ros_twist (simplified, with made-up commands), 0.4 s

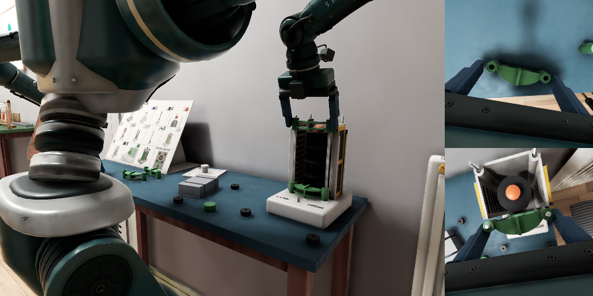R 416 -181 225, 38 4 -93, 10 -99 0, 99. L 170 537 33, 29 -3 -96, -11 -99 0, 108. Base. Camera -184 -521 285, 67 72 -18, 73 -68 0

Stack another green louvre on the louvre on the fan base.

right_twist: {linear: {x: 0.000, y: -0.001, z: -0.164}, angular: {x: 0.00, y: 0.00, z: 0.00}}
right_gripper: {position: 0.097}
left_twist: {linear: {x: 0.000, y: 0.000, z: -0.026}, angular: {x: 0.00, y: 0.00, z: 0.00}}
left_gripper: {position: 0.108}
cmd_vel: {linear: {x: 0.000, y: 0.000}, angular: {z: 0.000}}
